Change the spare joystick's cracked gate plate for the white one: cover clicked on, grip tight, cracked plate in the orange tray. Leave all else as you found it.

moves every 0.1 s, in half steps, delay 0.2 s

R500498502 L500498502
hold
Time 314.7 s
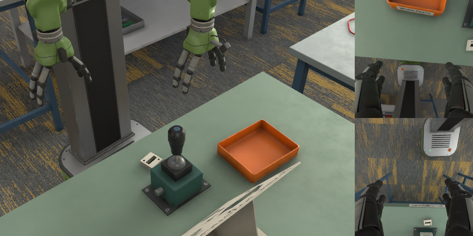C541 R422675481500600500573500569126t518426647i518574647m482574647r482426647e410637553 L515674493500600500427500431126t518574647i518426647m482426647r482574647e495627566

Re500510498
Re501514496 L499500504
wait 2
L500496502
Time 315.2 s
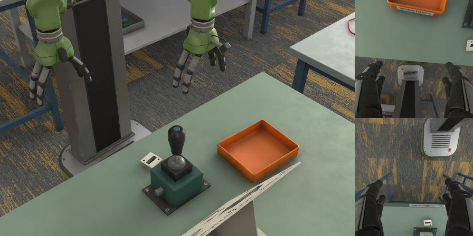C541 R422675481500600500573500569126t518426647i518574647m482574647r482426647e410639552 L515675493500600500427500431126t518574647i518426647m482426647r482574647e495628566

hold
hold
B501499501
B506493503
B513484508
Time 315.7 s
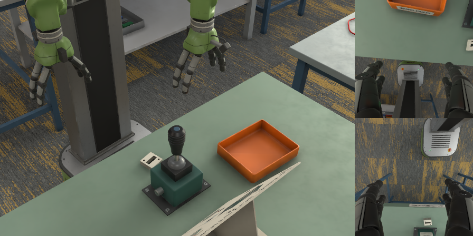C541 R422675481500600500573500569126t518426647i518574647m482574647r482426647e410639552 L515674493500600500427500431126t518574647i518426647m482426647r482574647e495628566

B521473513
B528465518
B534457521
B539452523
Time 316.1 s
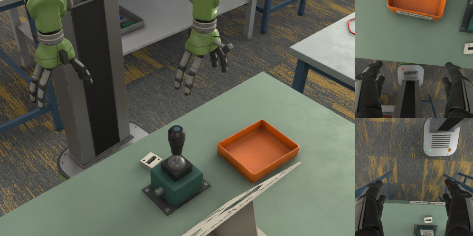C541 R424674472500600499571500570126t518426647i518574647m482574647r482426647e410639539 L516674487500600499429499429126t518574647i518426647m482426647r482574647e495628556

R500502498 B542448525
B543448526
B543448527
B541451525
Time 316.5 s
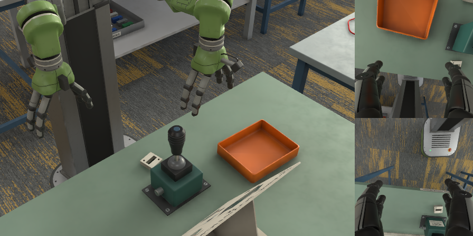C541 R428675448500600500567500575126t518426647i518574647m482574647r482426647e410639518 L519674468500600500433500425126t518574647i518426647m482426647r482574647e494628540

B537455523
B532460520
B526468516
B518477511
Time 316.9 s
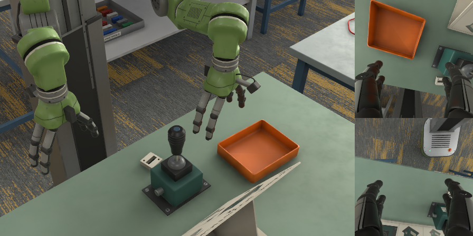C541 R436675419500600501560500580126t518426647i518574647m482574647r482426647e413639485 L526675446500600500440500420126t518574647i518426647m482426647r482574647e495628514

B510487506
hold
hold
hold
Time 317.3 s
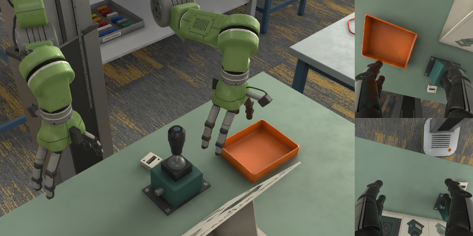C541 R440675408500600501558499581126t518426647i518574647m482574647r482426647e414638477 L529675438500600501442500419126t518574647i518426647m482426647r482574647e496628508

hold
hold
hold
hold
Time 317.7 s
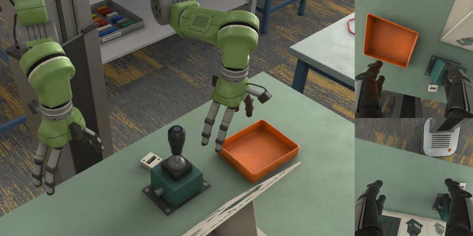C541 R440674410500600500558500581126t518426647i518574647m482574647r482426647e415639477 L529674440500600500442500419126t518574647i518426647m482426647r482574647e496628507

hold
hold
hold
R522488498500526500500t500502500i500498500m500498500r500502500 L507488527500468500500t500498500i500502500m500502500r500498500
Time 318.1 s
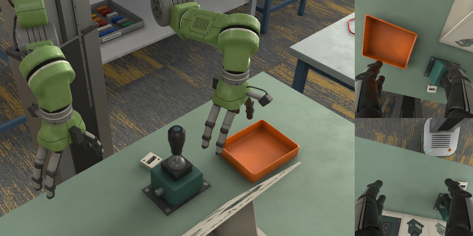C541 R440675409500600500558500581126t518426647i518574647m482574647r482426647e415639477 L529675439500600500442500419126t518574647i518426647m482426647r482574647e496628507

R549476488500556500500t500508500i500492500m500492500r500508500 L516480550500434500500t500492500i500508500m500508500r500492500
R574464481498582500500t500512500i500488500m500488500r500512500 L524474569498408500500t500488500i500512500m500512500r500488500
R588458481498598500500t500511500i500489500m500489500r500511500 L526470580500396500500t500489500i500511500m500511500r500489500
R596454489500608498500t500508499i500489499m500489499r500511499 L527466586500388500500t500492500i500511500m500511500r500489500
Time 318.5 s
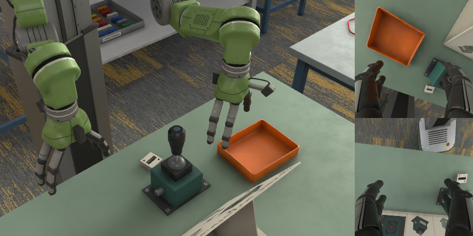C541 R446672407500600500577500564121t518431647i518568647m482568647r482432647e417636471 L531672445500600500468500405122t518569647i518431647m482431647r482569647e496630513

R598454501500610498500t500506500i500489500m500489500r500511500 L527468584502390502500t500494500i500511500m500511500r500489500
R596458522500610498500t500505500i500489500m500489500r500511500 L522474571502408502500t500495500i500511500m500511500r500489500
R595462538498610498500t500506500i500488500m500488500r500512500 L516480552502432502500t500495500i500511500m500511500r500489500
R591466549499610496500t500507500i500489500m500489500r500511500 L508488529502462500500t500493500i500504500m500504500r500496500
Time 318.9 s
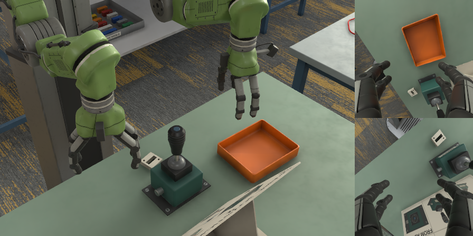C541 R463664405499600500600501502098t518442647i518556647m482556647r482444647e422629464 L536666460500600499535499406099t518558647i518444647m482444647r482556647e495631520

R590468554499608496500t500508500i500496500m500496500r500504500 L502496512502484500500t500492500i500504500m500504500r500496500
R586470552500606498500t500509500i500496500m500496500r500504500 Lt500497500i500501500m500501500r500499500
R581472551500600498500t500509500i500497500m500497500r500503500 Lt500494500i500517499m500517499r500483499
R565476540499580496500t500501500i500492499m500492499r500508499 Lt500501500i500502500m500502500r500498500
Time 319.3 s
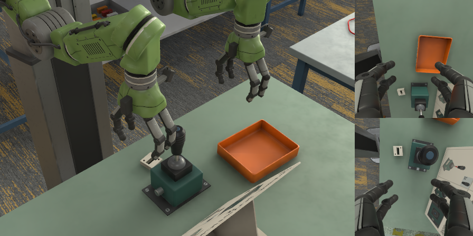C541 R483657413499600500573500431078t518450647i518544647m482544647r482456647e429622461 L538663467500600500563499423082t518550647i518452647m482452647r482548647e495629524

R545482530499558496500t500513499i500473495m500473495r500527495 L498498502t500499500i500501500m500501500r500499500
R522490518502530498500t500501500i500498500m500498500r500502500 Lt500498500i500493500m500493500r500507500
Rt500501500i500507501m500507501r500493501
R498496502500502498500
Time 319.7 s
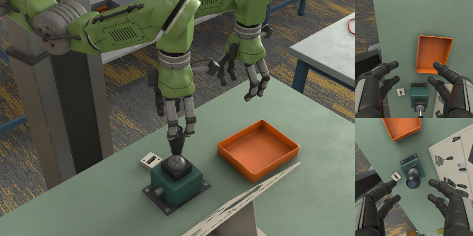C541 R497653421499600499522499403061t518458647i518534646m482534646r482466646e436618460 L538664467500600500564500423074t518548647i518458647m482458647r482542647e495629524

Rt500499500
hold
hold
hold
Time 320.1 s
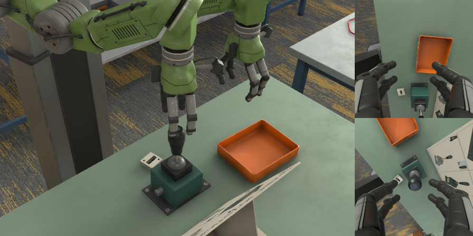C541 R498652422500600500517500402066t518459647i518541647m482541647r482459647e436617460 L538664467500600500564500423075t518545647i518455647m482455647r482545647e495629524

L498498502
L497496505
R496498503
hold
hold
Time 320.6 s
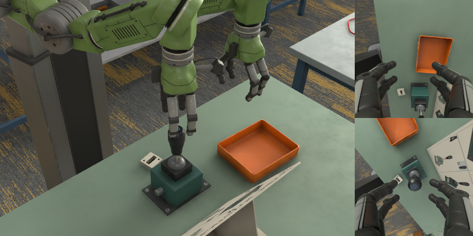C541 R498652422500600500518500402066t518459647i518541647m482541647r482459647e436617460 L538663467500600500564500423075t518545647i518455647m482455647r482545647e495629524

hold
R498520498500494500500t500506500i500494500m500494500r500506500
R497540496500490500500t500511500i500489500m500489500r500511500
R498548498500488500500t500509499i500487498m500487498r500513498
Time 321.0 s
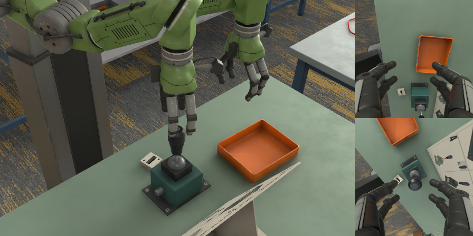C541 R498653422500600500519500402064t518460647i518540647m482540647r482460647e436619460 L538663467500600500564500423075t518545647i518455647m482455647r482545647e495629525

R498542500500488500500t500501500i500499500m500499500r500501500
R498526502t500502500i500498500m500498500r500502500
Rt500512498i500485497m500485497r500515497
R498498502t500502500i500498500m500498500r500502500
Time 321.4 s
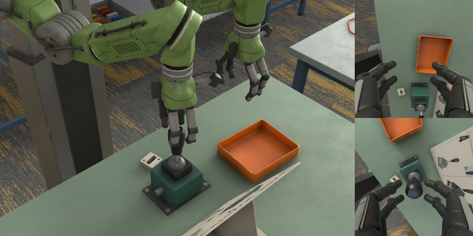C541 R498661422500600500526500403048t518467646i518532646m482532646r482468646e436624460 L538663467500600500564500423075t518545647i518455647m482455647r482545647e495629525

Rt500507499i500490498m500490498r500510498
Rt500500501i500501502m500501502r500499502
Rt500507501i500494501m500494501r500506501
Rt500510501i500492502m500492502r500508502
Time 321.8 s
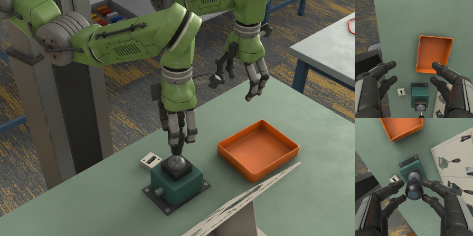C541 R498662422500600500526500404031t518475646i518523645m482523645r482477645e436625460 L538663467500600500564500423075t518545647i518455647m482455647r482545647e495629525

Rt500508498i500488497m500488497r500512497
Rt500501500i500499500m500499500r500501500
Rt500504499i500493498m500493498r500506498
Rt500515494i500479491m500479491r500521491
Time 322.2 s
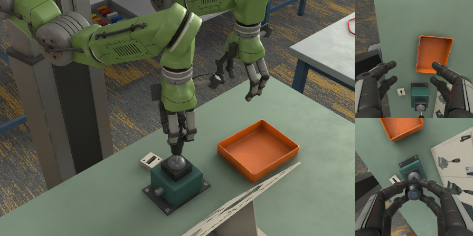C541 R498662421500600500526500403019t518483646i518517646m482517646r482483646e436625460 L538663467500600500564500423075t518545647i518455647m482455647r482545647e495629525

Rt500527486i500463479m500463479r500538479
R498498502500492500500t500531482i500456471m500456471r500544471
R498496502500454500500t499526485i500460475m500460475r500539475e498484500 Le502502498
R498496502500414500500t499523487i500464478m500464478r500536478
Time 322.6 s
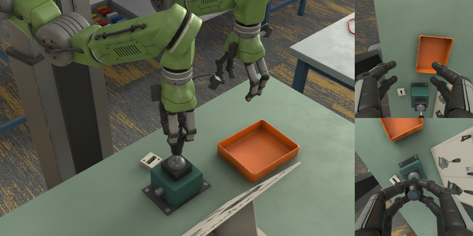C541 R498662421500600500528500404011t520488645i518514645m482514645r482486645e436625460 L538663467500600500564500423075t518545647i518455647m482455647r482545647e495629525

R499496504500392500500t497520490i500467481m500470482r500532482
R499494504500386500500t498518491i500470484m500472484r500529484
R499496504502386500500t498516492i500472486m500474486r500527486 L498500502
R499496504502386500500t498515493i500474487m500476487r500525487
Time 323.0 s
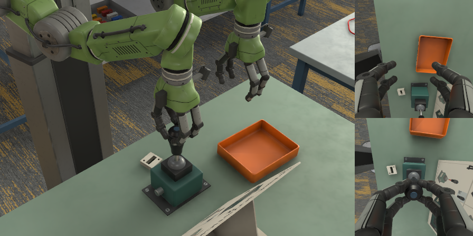C541 R498662421500600500576500435011t521488645i518515645m482513645r482487645e435622460 L538663467500600500564500423075t518545647i518455647m482455647r482545647e495629525

R497496505500386500500t498514493i500475488m500477488r500523488e500492500
R497496505500386500500t498514494i500476489m500478489r500522489
R497496505500386500500t498513494i500477489m500479490r500522490e502500500
R497496505500386500500r500521490
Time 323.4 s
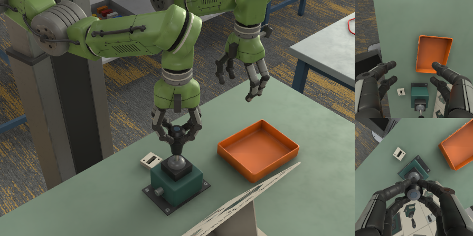C541 R498662421500600500599500511011t521488645i518515646m482513645r482487645e434619461 L538664467500600500564500423075t518545647i518455647m482455647r482545647e495629524

R497496505500388500500t498513494i500478490m500480490e502500500
R497496505500388500500t498512495i500479491m500481491r500520491e504502499
R496496503500386500500
R496496503500386500500i500480491m500482491r500519491e502500500
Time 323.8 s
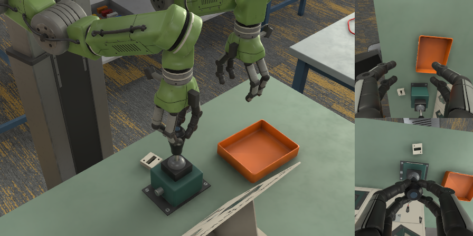C541 R498662421500600501552500585012t520487645i518515646m482513645r482486646e434619461 L538664467500600500564500423075t518545647i518455647m482455647r482545647e495629525

R496496503500388500500t498511495m500482492r500519492e502504500
R496496503500388498500i500481492m500483492r500518492e502506500
R496496503500386498500i500482492e502500500
R496496503500386500500m500484493r500517493e502498500
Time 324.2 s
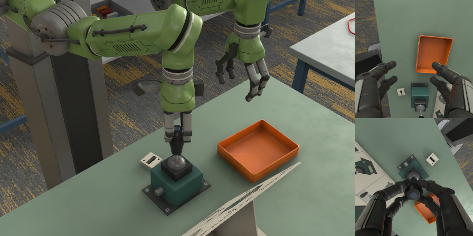C541 R498662422500600501484499599012t520487645i518515646m482513645r482486646e434619461 L538664467500600500564500423075t518545647i518455647m482455647r482545647e495629524

R498496500498386500500t498510496e504496499
R498496500500386500500e502500498
R498496500500386500500e502500498
R498496500500388500500i500483493m500485493e502498500
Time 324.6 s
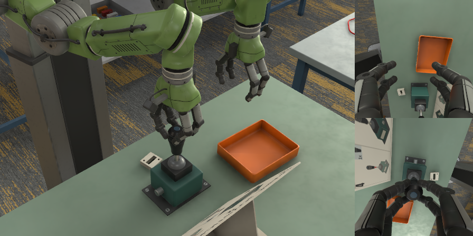C541 R498662422500600500412500547012t520487645i518515646m482513646r482486646e434619461 L538663467500600500564500423075t518545647i518455647m482455647r482545647e495629524

R498496502500388498500e500498500
R498496502500386498500i500484493r500516493e502500500
R498496502500386500500e504500497 L498498502
R498496502500386500500
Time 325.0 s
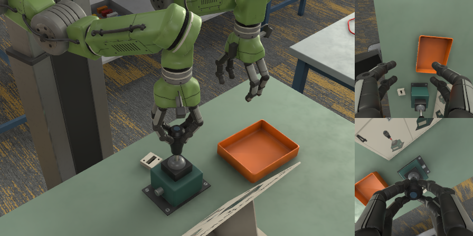C541 R497662421500600500405500469012t520487645i518515646m482513646r482486646e434619461 L538663467500600500564500423075t518545647i518455647m482455647r482545647e495629524

R498496502500388500500m500486494
R498496502500394500500
R498496502500432500500
R498496502500472500500
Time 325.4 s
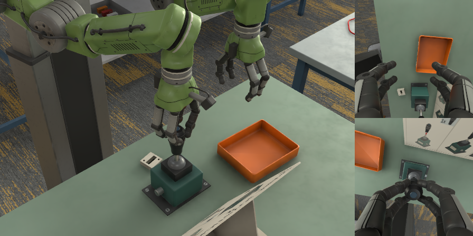C541 R497662421500600500447500415013t520487645i518515646m482513646r482486646e434617461 L538663467500600500564500423075t518545647i518455647m482455647r482545647e495629524

hold
hold
hold
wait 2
R499494504
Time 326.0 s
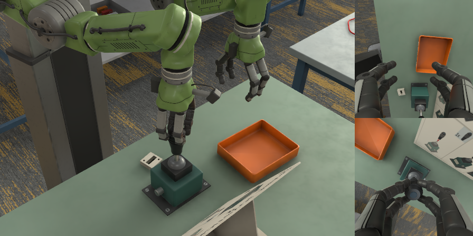C541 R497662421500600500466500406013t520487645i518515646m482514646r482486646e433615461 L538663467500600500564500423075t518545647i518455647m482455647r482545647e495629524

hold
Ri499484494m499486494r499515494
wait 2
Rt499505498i500492497m500493497r500508497
Rt500499500i500499500m500499500r500500501
Ri500501500m500501500r500499500
Rt500498500i500501500m500501500r500498500
Rt499498500i500502499m500502499r500498499
Rt499497500i500502499m500502499r500497499
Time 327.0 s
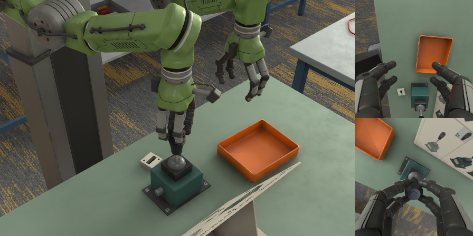C541 R497661421500600500466500406016t521486646i518517647m482515646r482485647e433615461 L538663467500600500564500423075t518545647i518455647m482455647r482545647e495629524

Rt499490500i500508499m500509499r500490499
Rt498488500i500509500m500511500r500489500
Rt499492500r500493501
Rt499498501i500502501m500504501
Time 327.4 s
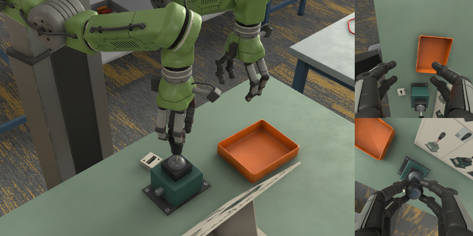C541 R498661422500600500466500406028t520479646i518523646m482521646r482479646e433615461 L538663467500600500564500423075t518545647i518455647m482455647r482545647e495629524

R498500500500522500500m500500501
R498500500500564500500
R498500502500596500500i500499500
R498498502500606500500
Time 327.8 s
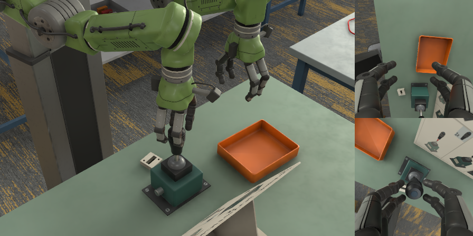C541 R497661421500600500456500410037t519474647i518527647m482527647r482474647e434616461 L538663467500600500564500423075t518545647i518455647m482455647r482545647e495629524

R498498502500606500500
R498498502500606500500
R498500502500608500500
R498498500500608500500e504504497
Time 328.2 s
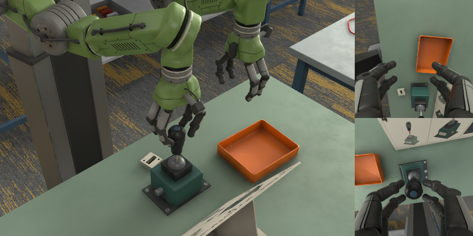C541 R497661422500600500407500465036t518474647i518526647m482526647r482474647e434621461 L538663467500600500564500423075t518545647i518455647m482455647r482545647e495629524

R498500500500606500500
R498498502500606500500e502498500
R498500502500606500500e502498500
R498498502500606500500e502498500
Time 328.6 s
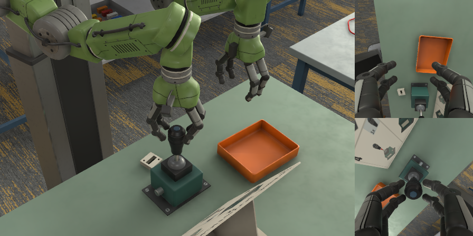C541 R497661421500600500408500539036t518474647i518526647m482526647r482474647e435622460 L538663467500600500564500423075t518545647i518455647m482455647r482545647e495629524

R498500502500608500500e502502500
R498498502500608500500e504500499
R498498502500606500500e504498499
R498498502500606500500e504498497
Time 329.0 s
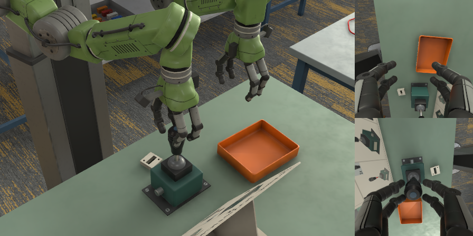C541 R497661422500600500462500592036t518474647i518526647m482526647r482474647e435622460 L538663467500600500564500423075t518545647i518455647m482455647r482545647e495629524

R498498502500608500500e504500497
R498500500500608500500e502498498
R498500500500608500500e502498498
R498498502500606500500e502498498
